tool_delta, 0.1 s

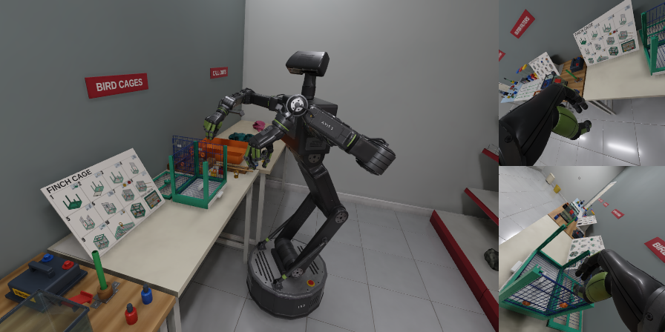R -183 409 1266, -30 94 -18, -34 -28 -90, 15, tips 15 31 125, 24 62 125, 6 61 125, -10 40 66, -22 39 60. L 48 334 764, 1 100 -1, 97 -1 24, 23, tips 15 -28 124, 23 -65 126, 6 -66 125, -10 -40 66, -21 -38 59. Base. Camera 691, 2 41 91, 100 -5 0

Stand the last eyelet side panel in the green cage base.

R500501500500500500499i500501500m500500500r500500499l501500499 L499500501500500500500t500500500m500499500r500500500l500500500 B512519500
